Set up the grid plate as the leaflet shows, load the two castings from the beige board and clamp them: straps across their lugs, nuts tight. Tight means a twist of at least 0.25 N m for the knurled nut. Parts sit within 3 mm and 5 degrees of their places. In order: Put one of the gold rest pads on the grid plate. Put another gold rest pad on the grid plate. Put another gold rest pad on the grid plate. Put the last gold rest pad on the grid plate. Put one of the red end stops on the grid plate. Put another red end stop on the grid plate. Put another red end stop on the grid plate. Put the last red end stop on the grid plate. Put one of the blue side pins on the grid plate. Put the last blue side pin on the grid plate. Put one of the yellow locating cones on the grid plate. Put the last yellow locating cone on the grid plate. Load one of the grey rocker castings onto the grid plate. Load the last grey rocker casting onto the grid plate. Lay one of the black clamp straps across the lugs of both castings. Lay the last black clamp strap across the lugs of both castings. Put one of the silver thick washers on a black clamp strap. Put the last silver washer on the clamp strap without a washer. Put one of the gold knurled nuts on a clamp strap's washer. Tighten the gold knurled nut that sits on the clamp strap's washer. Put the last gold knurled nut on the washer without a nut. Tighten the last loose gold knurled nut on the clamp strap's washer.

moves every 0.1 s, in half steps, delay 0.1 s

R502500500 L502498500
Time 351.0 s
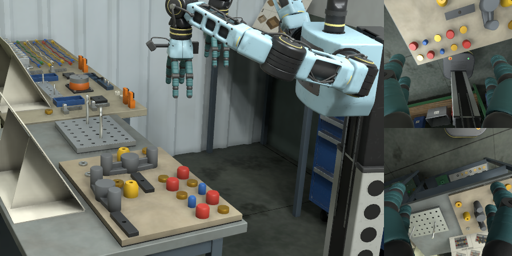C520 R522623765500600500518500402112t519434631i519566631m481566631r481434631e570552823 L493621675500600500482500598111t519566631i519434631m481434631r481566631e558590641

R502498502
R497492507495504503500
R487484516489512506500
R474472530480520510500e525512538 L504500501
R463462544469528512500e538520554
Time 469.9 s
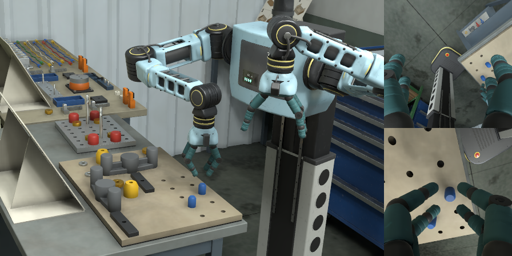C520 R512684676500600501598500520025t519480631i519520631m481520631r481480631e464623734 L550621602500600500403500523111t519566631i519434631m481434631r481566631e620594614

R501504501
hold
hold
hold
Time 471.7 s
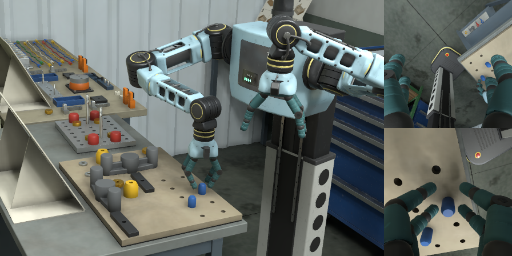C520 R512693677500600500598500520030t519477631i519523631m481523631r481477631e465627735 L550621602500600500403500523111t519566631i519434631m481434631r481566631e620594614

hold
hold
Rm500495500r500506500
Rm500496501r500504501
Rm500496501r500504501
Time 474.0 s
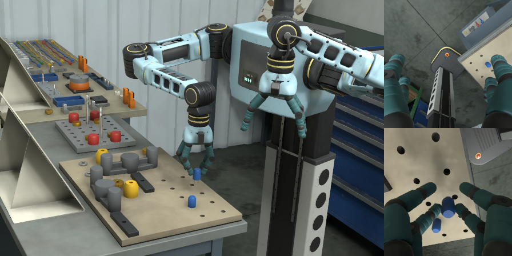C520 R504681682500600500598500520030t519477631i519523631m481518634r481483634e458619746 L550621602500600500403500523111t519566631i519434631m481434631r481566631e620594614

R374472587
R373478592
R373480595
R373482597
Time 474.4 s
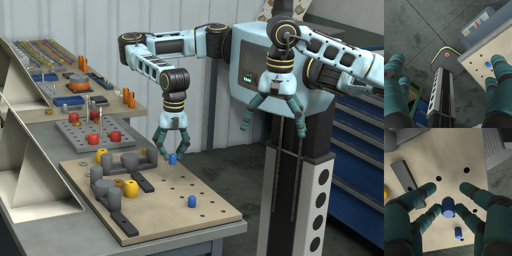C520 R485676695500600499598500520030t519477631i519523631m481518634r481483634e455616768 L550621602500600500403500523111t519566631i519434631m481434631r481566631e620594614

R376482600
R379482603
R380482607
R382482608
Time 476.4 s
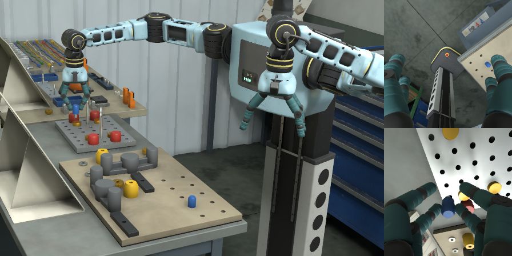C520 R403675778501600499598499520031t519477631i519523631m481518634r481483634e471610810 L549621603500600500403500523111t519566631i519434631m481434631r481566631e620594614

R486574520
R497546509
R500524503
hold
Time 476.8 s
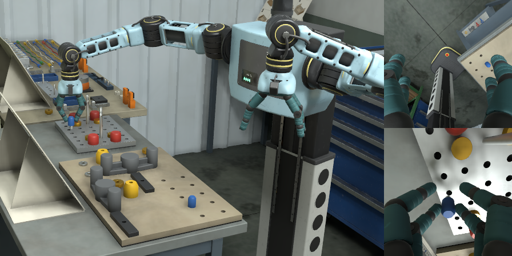C520 R400686782501600500598500520031t519477631i519523631m481518634r481483634e470612809 L549621603500600500403500523111t519566631i519434631m481434631r481566631e620594614

hold
hold
hold
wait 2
R504496498
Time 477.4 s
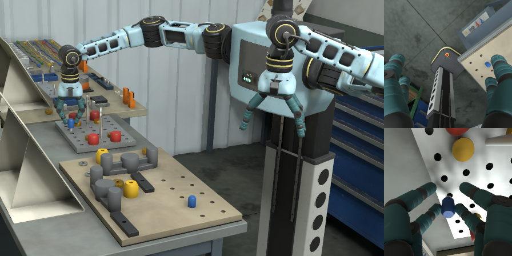C520 R400687782500600500598500520031t519477631i519523631m481518634r481483634e469612808 L549621603500600500403500523111t519566631i519434631m481434631r481566631e620594614

R506496497
hold
hold
hold
R504500501499500499500
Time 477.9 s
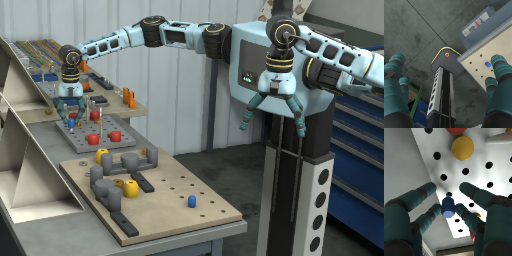C520 R400686782500600500598500520031t519477631i519523631m481518634r481483634e470612809 L549621603500600500403500523111t519566631i519434631m481434631r481566631e620594614

R504502501497500497500
R506504503494500497500
R504506504494500497500
R504512504
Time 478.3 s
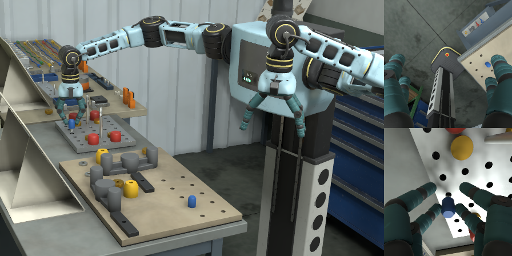C520 R400687782501600498598499520031t519477631i519523631m481518634r481483634e470612809 L549621603500600500403500523111t519566631i519434631m481434631r481566631e620594614

R504518504496500499500
R504524501
R503528500
R503522500
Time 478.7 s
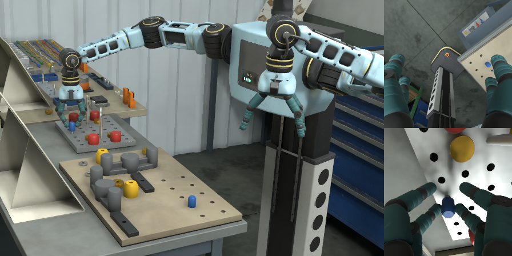C520 R400690782502600496598499520031t519477631i519523631m481518634r481483634e469613808 L549621603500600500403500523111t519566631i519434631m481434631r481566631e620594614

hold
hold
hold
R503498500500498500500m500495499r500505499
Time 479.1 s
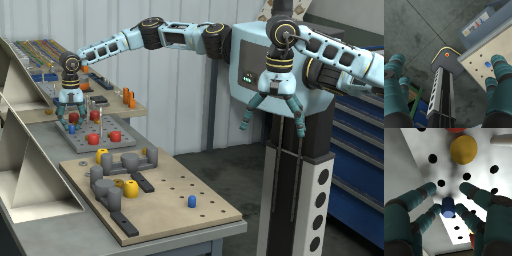C520 R400692782502600496598499520031t519477631i519523631m481517634r481483634e469614807 L549621603500600500403500523111t519566631i519434631m481434631r481566631e620594614

Rm500499500r500502500
Rt500499500i500501500m500501500r500499500
R503496500t500496500i500504500m500503500r500497500
R504478498t500497500i500503500m500504499r500496499
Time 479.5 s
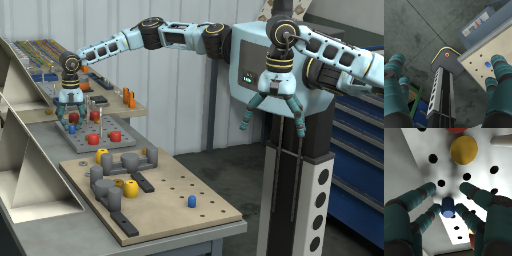C520 R400692782502600496598499521033t519475631i519524631m481519634r481481634e469614807 L549621603500600500403500523111t519566631i519434631m481434631r481566631e620594614

R504456498t500501500i500499500
R507422496i500497500m500508498r500492498
R514396488m500505498r500495498
R527378471500502500500t500501500m500502499r500498499
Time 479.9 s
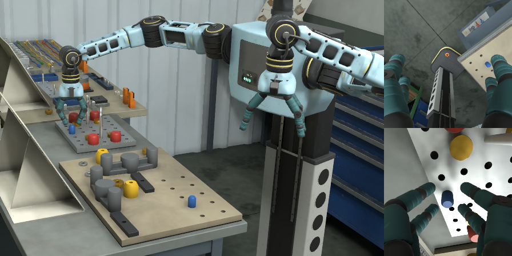C520 R401683781502600496598499521031t519476631i519524631m481525632r481475632e471611810 L549621603500600500403500523111t519566631i519434631m481434631r481566631e620594614

R544376453m500499499r500501499
R563394427m500498499r500502499
R581420408
R593454392501500499500
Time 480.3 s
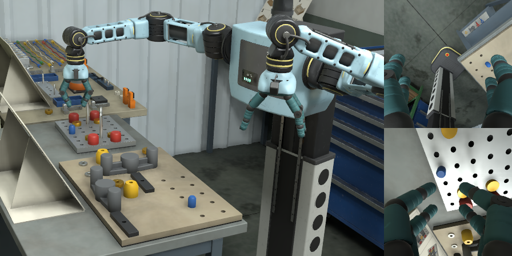C520 R409666772501600496598500520030t519477631i519523631m481524631r481476631e474609814 L549621603500600500403500523111t519566631i519434631m481434631r481566631e620594614

R600480385
R602498382501500499500
R604510381
R605516379
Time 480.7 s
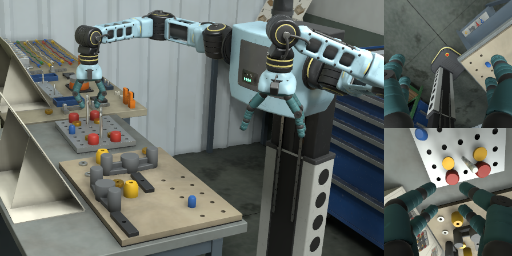C520 R423664754501600497598500520030t519477631i519523631m481524631r481477631e474608813 L549621603500600500403500523111t519566631i519434631m481434631r481566631e620594614

R607518378
R607518378500500500500
R605518379
R605518379e451516429
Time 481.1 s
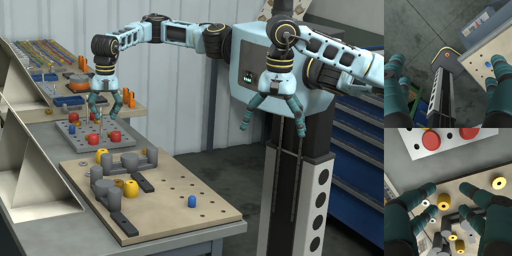C520 R439667735500600498598500520030t519477631i519523631m481524631r481477631e468611807 L549621603500600500403500523111t519566631i519434631m481434631r481566631e620594614

R604520381
R604518381
R604518381
R604518381501498499500
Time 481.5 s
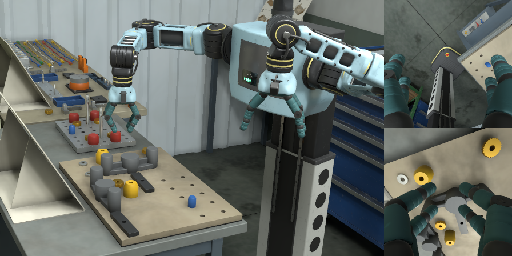C520 R454670716500600498598500520030t519477631i519523631m481524631r481477631e461614794 L549621603500600500403500523111t519566631i519434631m481434631r481566631e620594614

R604518381
R604518381
R604518381500500500500
R605518382
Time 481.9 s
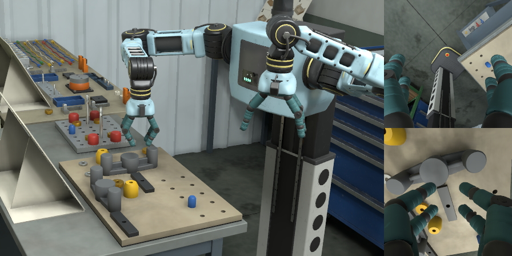C520 R469673698501600500598499520030t519477631i519523631m481524631r481477631e456619773 L549621602500600500403500523111t519566631i519434631m481434631r481566631e620594614

R602518382e510520353
R604518384
R602518382499500501500
R602520382
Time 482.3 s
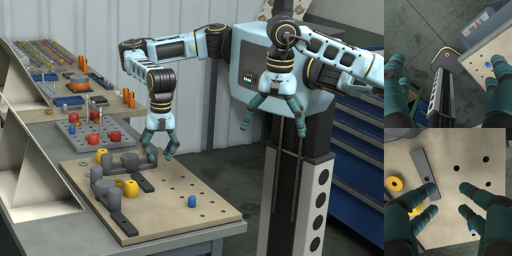C520 R485676679500600501598500520030t519477631i519523631m481524631r481477631e458622750 L550621602500600500403500523111t519566631i519434631m481434631r481566631e620594614

R601522384
R594526391
R585528404
R564532429
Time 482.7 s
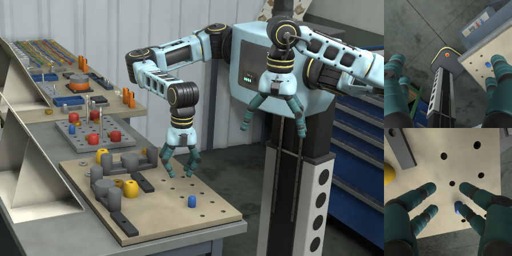C520 R500680661500600501598500520030t519477631i519523631m481524631r481477631e467624730 L550621602500600500403500523111t519566631i519434631m481434631r481566631e620594614

R542534455
R521526478
R508516491
hold
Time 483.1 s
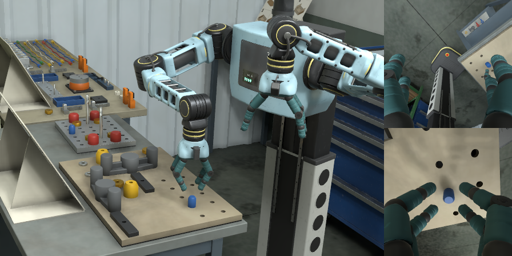C520 R505685655500600500598500520030t519477631i519523631m481524631r481477631e472626724 L550621602500600500403500523111t519566631i519434631m481434631r481566631e620594614

hold
hold
hold
hold
hold
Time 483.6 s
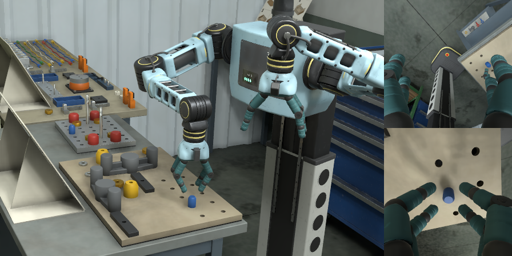C520 R505685655500600500598500520030t519477631i519523631m481524631r481477631e472626724 L550621602500600500403500523111t519566631i519434631m481434631r481566631e620594614

R497500506
hold
R497500506
hold
hold
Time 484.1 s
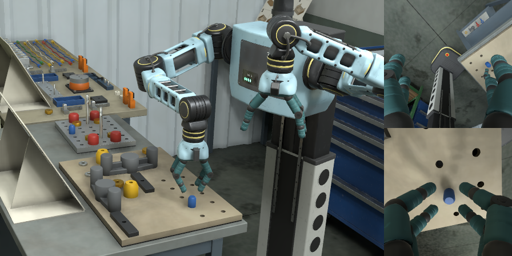C520 R505685655500600500598500520030t519477631i519523631m481524631r481477631e472627724 L550621602500600500403500523111t519566631i519434631m481434631r481566631e620594614

hold
R502516504
R503534506500502500500
R504546507
R503546506
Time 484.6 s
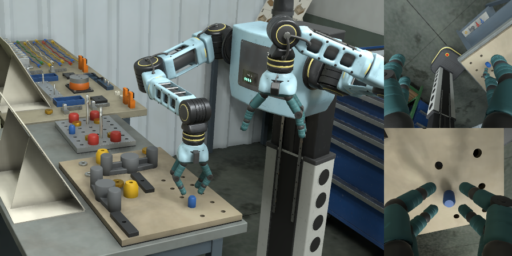C520 R505689655500600500598500520030t519477631i519523631m481524631r481477631e472628724 L550621602500600500403500523111t519566631i519434631m481434631r481566631e620594614

R502532504
hold
hold
hold
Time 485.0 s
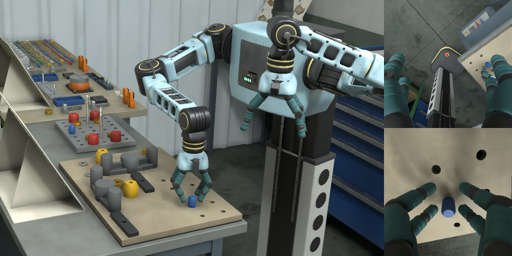C520 R505693655500600500598500519030t519477631i519523631m481524631r481477631e473630725 L550621602500600500403500523111t519566631i519434631m481434631r481566631e620594614

hold
Rm500495501r500505501
Rm500496501r500504501
Rm500496501r500504501
Rm500496501r500504501
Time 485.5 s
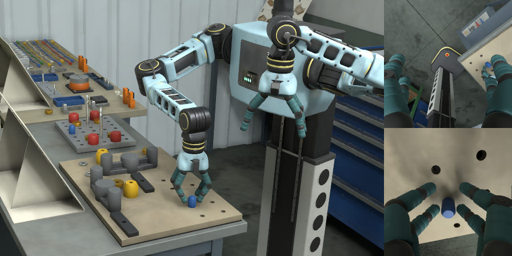C520 R505693655500600500598500519030t519477631i519523631m481520632r481480632e473630725 L550621602500600500403500523111t519566631i519434631m481434631r481566631e620594614

Rm500495501r500505501
Rm500495500r500505500
Rm500494499r500506499
Rm500493499r500508498
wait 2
R500488503
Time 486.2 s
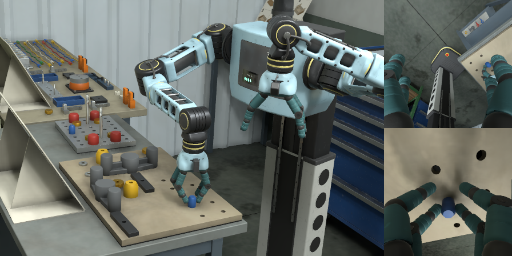C520 R505693655500600500598500519030t519477631i519523631m481518634r481483633e473630725 L550621602500600500403500523111t519566631i519434631m481434631r481566631e620594614

R500474503m500493498
R499460504
R496450507
R488440519
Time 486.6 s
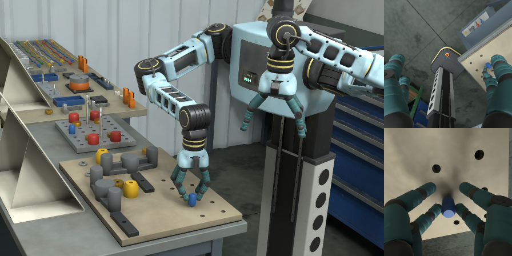C520 R505690656500600500598500519030t519477631i519523631m481518634r481483633e472628725 L550621602500600500403500523111t519566631i519434631m481434631r481566631e620594614

R473432535
R450432562
R431440586
R414454606
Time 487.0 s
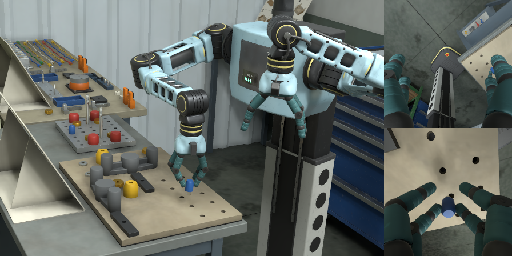C520 R500680661500600499598500519030t519477631i519523631m481518634r481483633e465624732 L550621602500600500403500523111t519566631i519434631m481434631r481566631e620594614

R406468615
R403480620
R405486622
R406490626
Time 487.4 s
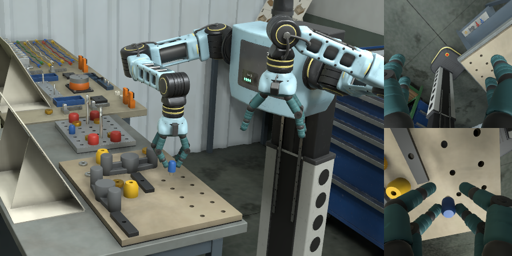C520 R488675676500600499598500519030t519477631i519523631m481518634r481483633e459622747 L550621602500600500403500523111t519566631i519434631m481434631r481566631e620594614

R408492627
R411492630
R412492631
R416492633
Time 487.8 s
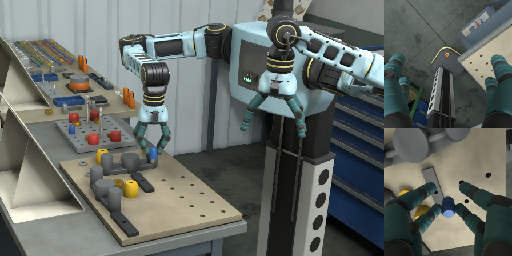C520 R472673697500600499598500519030t519477631i519523631m481518634r481483633e456619776 L550621602500600500403500523111t519566631i519434631m481434631r481566631e620594614

R419492636
R424492637
R428492641
R434492641
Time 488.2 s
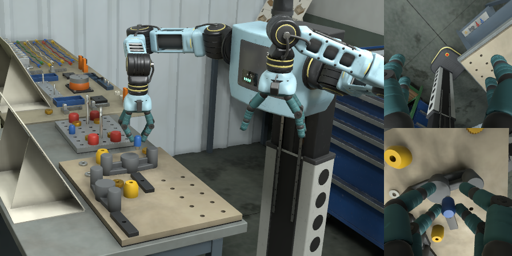C520 R460672718500600499598500519030t519477631i519523631m481518634r481483633e463614797 L549621603500600500403500523111t519566631i519434631m481434631r481566631e620594614

R437492643
R442492643501498501500
R445492646
R451490646e585470579
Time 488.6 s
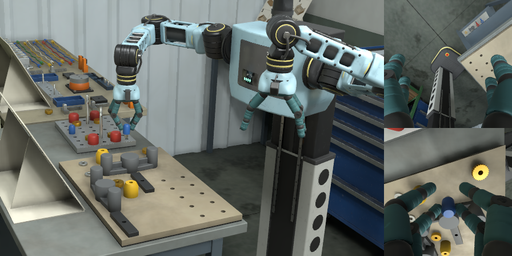C520 R450672740500600499598500520030t519477631i519523631m481518634r481483633e475608815 L549621603500600500403500523111t519566631i519434631m481434631r481566631e620594614

R452490647e587474571
R459490648e587480560
R464492650e585482553
R468494651
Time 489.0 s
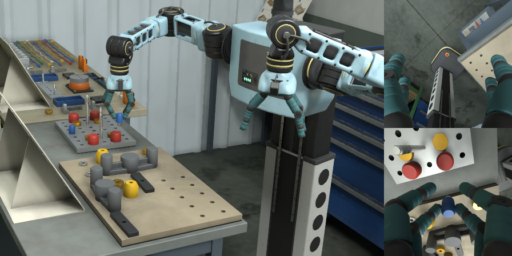C520 R443670762500600499598500520030t519477631i519523631m481518634r481483633e489604825 L549621603500600500403500523111t519566631i519434631m481434631r481566631e620594614

R471498651
R475516649
R478532641503500500500
R481558617
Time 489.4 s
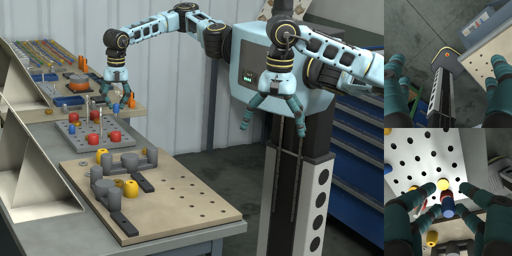C520 R438671785500600499598500520030t519477631i519523631m481518634r481483633e500602830 L549621603500600500403500523111t519566631i519434631m481434631r481566631e620594614

R486576588
R493576554e497510500
R498566528e493512499
R500542511e491508497
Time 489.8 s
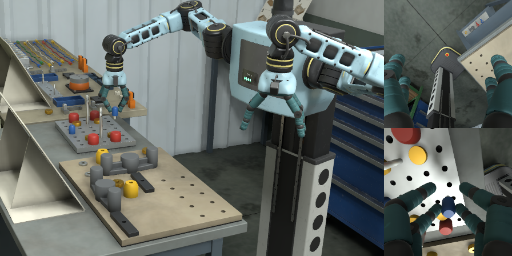C520 R436682799501600500598499520030t519477631i519523631m481518634r481483633e500602830 L549621603500600500403500523111t519566631i519434631m481434631r481566631e620594614

hold
hold
hold
hold
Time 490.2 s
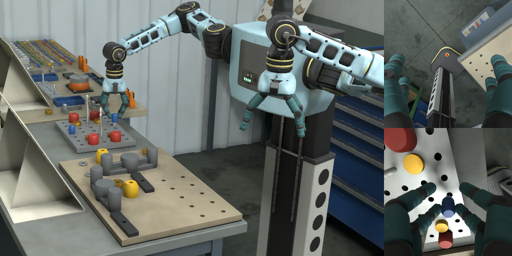C520 R435686800500600500598500520030t519477631i519523631m481518634r481483633e500602830 L549621603500600500403500523111t519566631i519434631m481434631r481566631e620594614

hold
hold
R504498498
R506498497
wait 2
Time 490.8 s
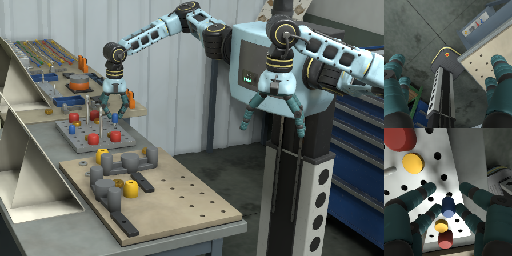C520 R436686799500600500598500520030t519477631i519523631m481518634r481483633e500602830 L549621603500600500403500523111t519566631i519434631m481434631r481566631e620594614

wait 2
R501500501499500499500
R501502501497500497500
R503506503
R503508503496500496500
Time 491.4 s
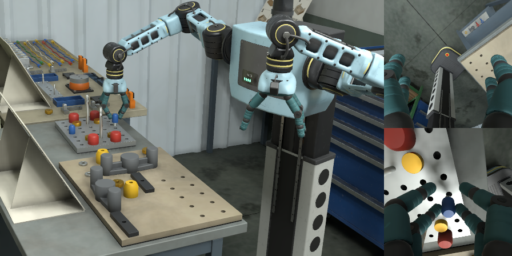C520 R436687799501600500598499520030t519477631i519523631m481518634r481483633e499603830 L549621603500600500403500523111t519566631i519434631m481434631r481566631e620594614

R503512503
R503518503
R503526503
R504528501
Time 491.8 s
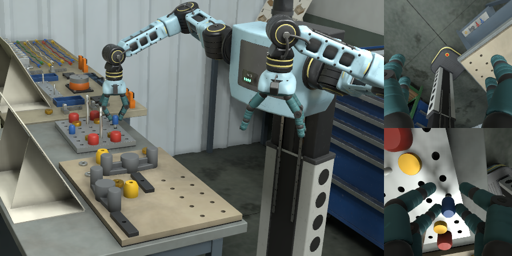C520 R436689800503600498598498520030t519477631i519523631m481518634r481483633e498603830 L549621603500600500403500523111t519566631i519434631m481434631r481566631e620594614

R503522500
R503512500500500500500
hold
hold
